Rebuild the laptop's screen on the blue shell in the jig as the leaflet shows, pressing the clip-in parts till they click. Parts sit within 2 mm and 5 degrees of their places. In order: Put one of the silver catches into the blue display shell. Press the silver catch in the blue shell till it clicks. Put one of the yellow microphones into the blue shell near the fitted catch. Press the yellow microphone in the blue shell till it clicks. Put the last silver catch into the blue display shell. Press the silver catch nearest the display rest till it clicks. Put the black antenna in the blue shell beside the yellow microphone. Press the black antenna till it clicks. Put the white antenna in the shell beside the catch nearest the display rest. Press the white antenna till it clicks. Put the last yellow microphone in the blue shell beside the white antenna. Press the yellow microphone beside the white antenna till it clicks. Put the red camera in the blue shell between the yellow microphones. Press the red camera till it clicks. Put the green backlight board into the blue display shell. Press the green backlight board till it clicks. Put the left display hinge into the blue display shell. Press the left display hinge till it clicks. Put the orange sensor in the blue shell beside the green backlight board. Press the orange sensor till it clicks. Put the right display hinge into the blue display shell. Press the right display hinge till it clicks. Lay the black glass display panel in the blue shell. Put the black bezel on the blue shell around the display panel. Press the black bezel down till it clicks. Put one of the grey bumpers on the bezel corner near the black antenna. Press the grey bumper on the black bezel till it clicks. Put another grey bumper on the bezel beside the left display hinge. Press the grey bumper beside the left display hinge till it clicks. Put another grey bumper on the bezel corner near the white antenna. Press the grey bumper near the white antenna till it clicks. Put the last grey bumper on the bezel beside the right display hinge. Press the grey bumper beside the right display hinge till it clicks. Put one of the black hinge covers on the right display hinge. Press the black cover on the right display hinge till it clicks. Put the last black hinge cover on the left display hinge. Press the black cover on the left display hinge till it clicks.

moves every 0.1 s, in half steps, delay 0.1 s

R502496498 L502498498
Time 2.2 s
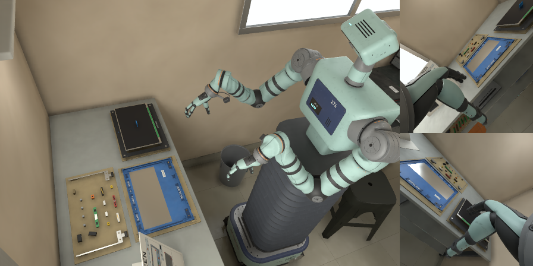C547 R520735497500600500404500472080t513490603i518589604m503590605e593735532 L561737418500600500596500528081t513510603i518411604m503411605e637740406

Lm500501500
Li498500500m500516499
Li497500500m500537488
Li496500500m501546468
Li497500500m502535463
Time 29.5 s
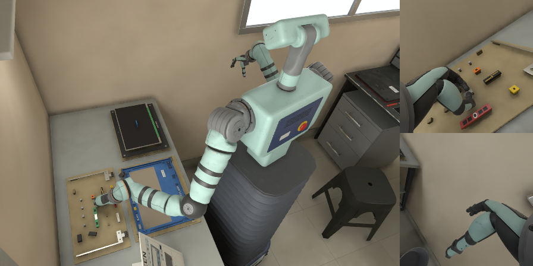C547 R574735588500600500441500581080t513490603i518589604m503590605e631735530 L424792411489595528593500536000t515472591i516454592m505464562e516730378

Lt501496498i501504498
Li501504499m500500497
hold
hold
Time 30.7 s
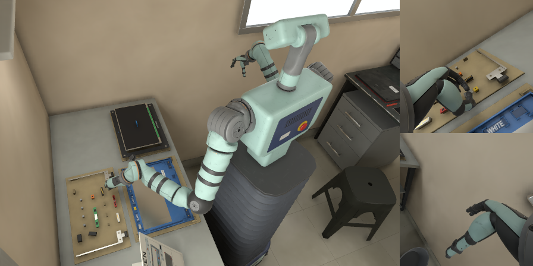C547 R574735588500600500441500581080t513490603i518589604m503590605e631735530 L434786433488596527592501538000t515472590i516454592m505464556e523738389

L535502574501496498500
L529504558
L519508537
L510512517
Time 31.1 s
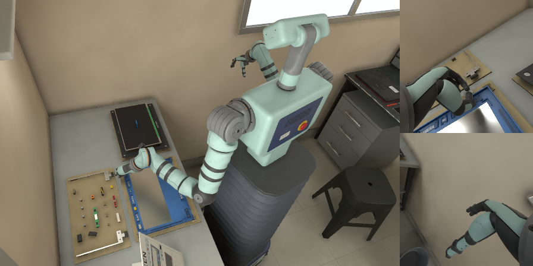C547 R574735588500600500441500581080t513490603i518589604m503590605e631735530 L440788447488596527592500540000t515472590i516454592m505464556e527742399

hold
L501500498
hold
hold
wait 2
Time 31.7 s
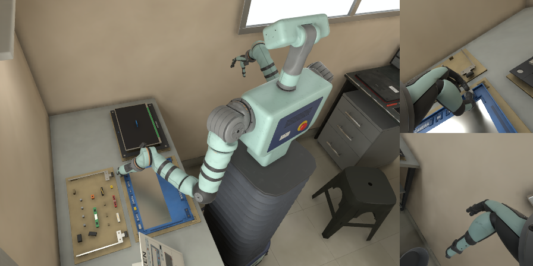C547 R574735588500600500441500581080t513490603i518589604m503590605e631735530 L441789447488596527592500540000t515472590i516454592m505464556e527742400

hold
L501496498
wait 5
L501502498
L502508496
L501510498
L501508498t500497499i500503498
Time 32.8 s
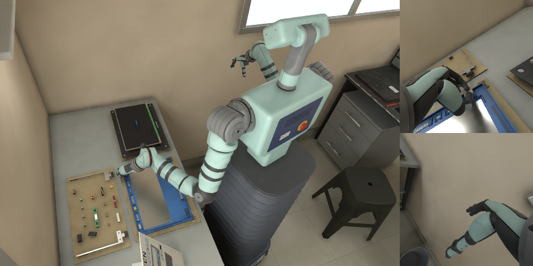C547 R574735588500600500441500581080t513490603i518589604m503590605e631735530 L441790447488596527592500540000t515472590i516454592m505464556e527742399

Lt500499500i500501500
L503500499t500501500i500499500
Lt500502500i500498500e498498495
Lt500503500i500497500
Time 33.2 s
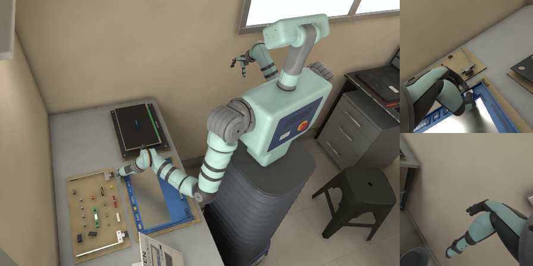C547 R574735588500600500441500581080t513490603i518589604m503590605e631735530 L441792447488596527592500540000t515472591i516454592m505464556e527742400

Lt500503500i499493500m500500503
Lt500501500m500500505
Lm500500505
Lt500499500i500499500
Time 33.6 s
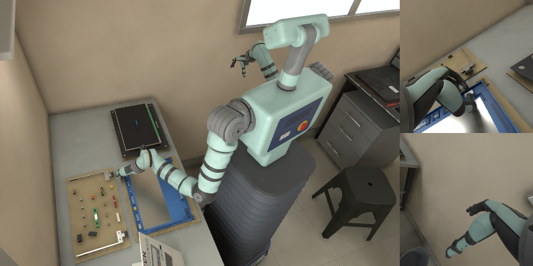C547 R574735588500600500441500581080t513490603i518589604m503590605e631735530 L441792447488596527592500540006t515475590i515448592m505464558e526742399

hold
L500490500
L496484498
L488488497500504500500m500500501
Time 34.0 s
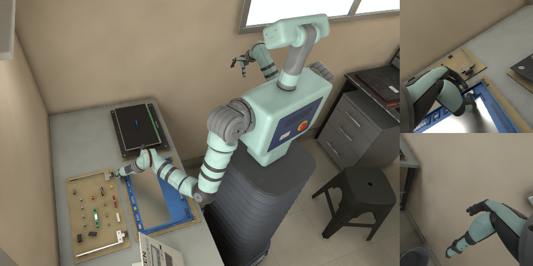C547 R574735588500600500441500581080t513490603i518589604m503590605e631735530 L441791447488596527592500540006t515474590i515447592m505464561e526742399

L483496495500510500500
L486504496
L497510497
L501512498
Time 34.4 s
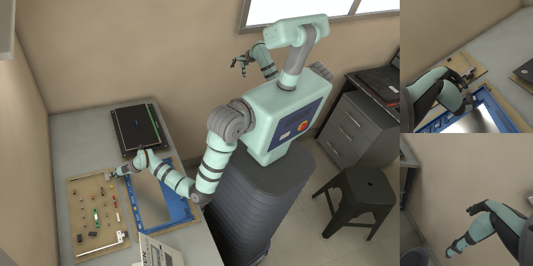C547 R574735588500600500441500581080t513490603i518589604m503590605e631735530 L438791446490596527593500536006t515474590i515447592m505464562e523741398

L503512499
L503514499
L500516500
L498516499500500500500t498502503
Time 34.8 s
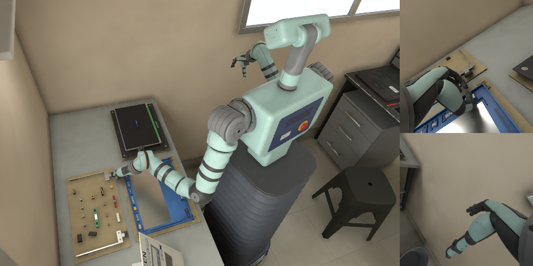C547 R575735588500600500441500581080t513490603i518589604m503590605e631735530 L438793446489595528593500536004t516472588i515447592m505464562e523741398

hold
Lt498504505
Lt497504505
L496510498
L496496498t497505506
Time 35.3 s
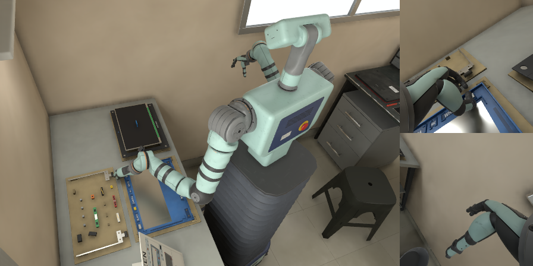C547 R575735588500600500441500581080t513490603i518589604m503590605e631735530 L438793447489595528593500536004t516472588i515447592m505464562e523741398

L494480493t497506506
L479468473t497505504e487490475
L463462449t500501500
L450476428t501498497
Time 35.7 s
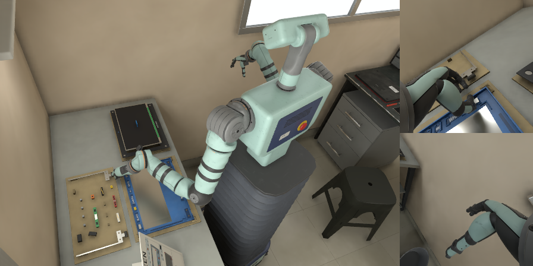C547 R574735588500600500441500581080t513490603i518589604m503590605e631735530 L434789443490596528593500536009t513477594i515447592m505464562e520739393

L445490422t502497497
L448496429
L456498442
L468498458
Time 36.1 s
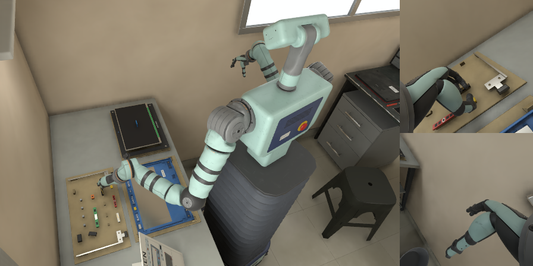C547 R574735588500600500441500581080t513490603i518589604m503590605e631735530 L424787429490595528593500536006t514474591i515447592m505464562e514735387

L481498472e484486487
L494496489e492492492
L502496496e499498497
hold
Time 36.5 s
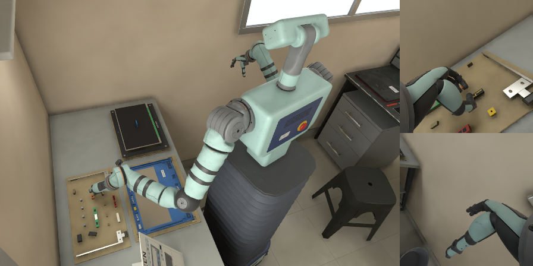C547 R574735588500600500441500581080t513490603i518589604m503590605e631735530 L419787422490596528593500536006t515474591i515447592m505464562e511732384

hold
hold
L500496500
hold
hold
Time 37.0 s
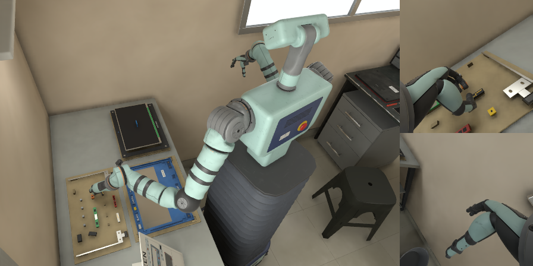C547 R574735588500600500441500581080t513490603i518589604m503590605e631735530 L419787422489596528593500536006t515474591i515447592m505464562e510732384

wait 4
L504498502
hold
hold
hold
L501506507
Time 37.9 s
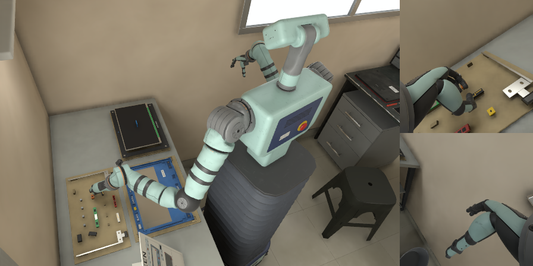C547 R574735588500600500441500581080t513490603i518589604m503590605e631735530 L419787422489596528593500536006t515474591i515447592m505464562e511732385

L500516515
L499518513
L502514505t500499500i500503500
L504508502t500497500i500506500
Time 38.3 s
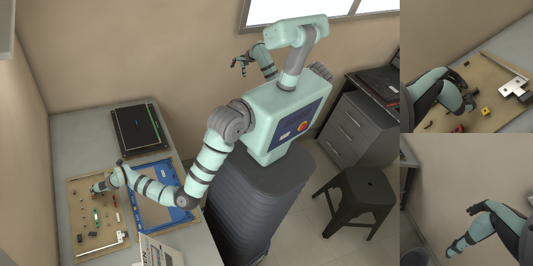C547 R574735588500600500441500581080t513490603i518589604m503590605e631735530 L419791425489596528593500536006t515474591i515447592m505464562e510733388

L503504499t500497500
Lt500497500i501506500
Lt500497500i501506499
Lt500501499i500501499
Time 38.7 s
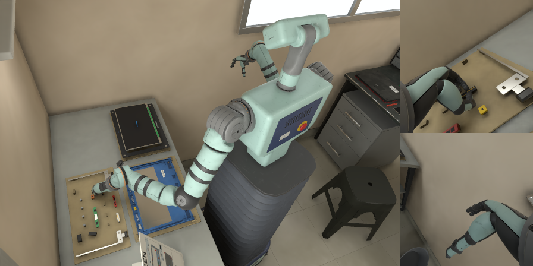C547 R574735588500600500441500581080t513490603i518589604m503590605e631735530 L419792425489595528593500536000t515471591i516454593m505464562e510733388

Lt500499498i500503498m500500499
Lt500497498m500500497
Li501504498
Li501503499m500500497
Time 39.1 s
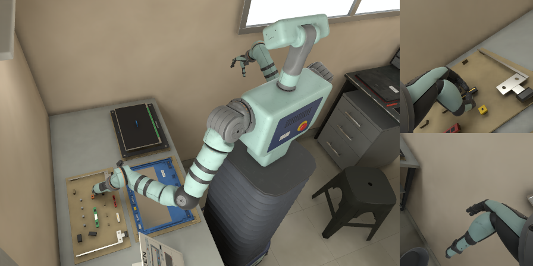C547 R574735588500600500441500581080t513490603i518589604m503590605e631735530 L419792425489596528593500536000t515472590i516454592m506464560e510733388

hold
L502494501m500500498
L503482499
L509470495
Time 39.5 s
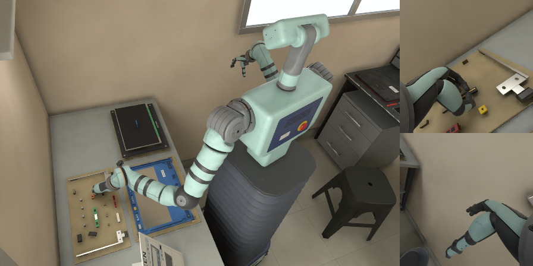C547 R574735588500600500441500581080t513490603i518589604m503590605e631735530 L419792425489596528593500536000t515472590i516455592m506464558e510733388

L532470477
L559476460
L574484449502498501500e570488445
L583492444e578484445
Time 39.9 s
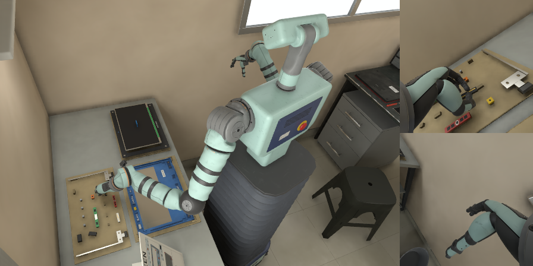C547 R574735588500600500441500581080t513490603i518589604m503590605e631735530 L427787419489595528593500536000t515472590i516455592m506464557e521731378

L586498443502498501500e582480451
L586498443502498501500t501497499i500503498
L583498444502498501500t501496499m500499499
L578500446500498500500
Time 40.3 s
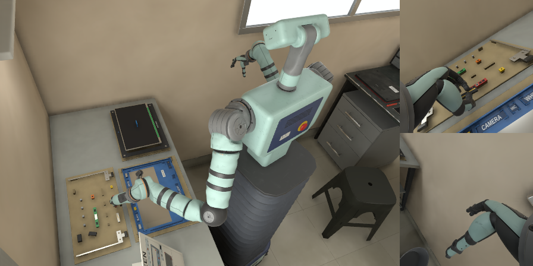C547 R574735588500600500441500581080t513490603i518589604m503590605e631735530 L446786406488595529593500538000t515472591i516455592m506464557e540726369

L566502454500498500500t501496498
L552504466m500500499
L531510479t500497498
L516514489501498498500m500501500
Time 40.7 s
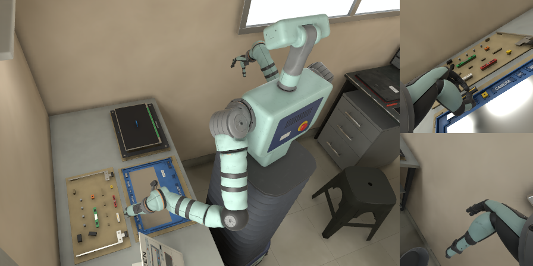C547 R574735588500600500441500581080t513490603i518589604m503590605e631735530 L458787398487595529592501539001t515472591i516454592m506463556e550722366

Lm500500501
L500500500500500500500t501497499
hold
hold
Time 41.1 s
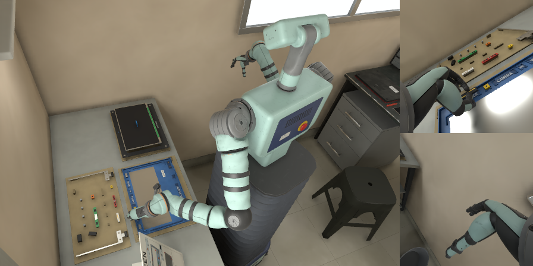C547 R574735588500600500441500581080t513490603i518589604m503590605e631735530 L460789396487595529592500540001t515472591i516455592m506463556e552722366

hold
hold
L499498502
L497498501
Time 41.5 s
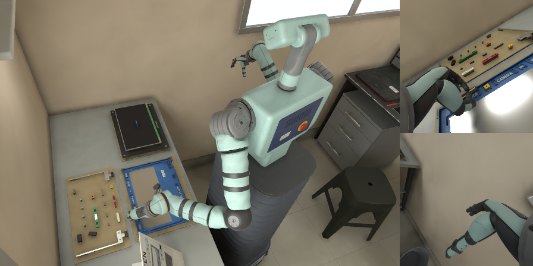C547 R574735588500600500441500581080t513490603i518589604m503590605e631735530 L460789396487595529592500539001t515472591i516455592m506463557e552722366

hold
hold
hold
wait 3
L499504502494504498500
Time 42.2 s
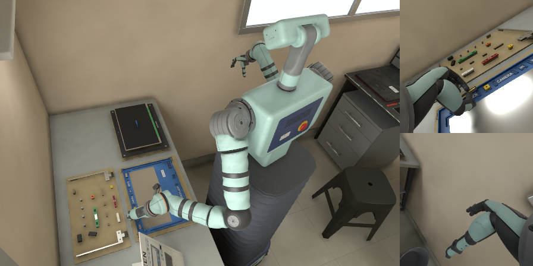C547 R574735588500600500441500581080t513490603i518589604m503590605e631735530 L460789396487595529592500539001t515472591i516455592m506463557e551722366

L499508502491508496500
L500508500493506497500
L500508500i500502499
L502504501t500499500i500501500
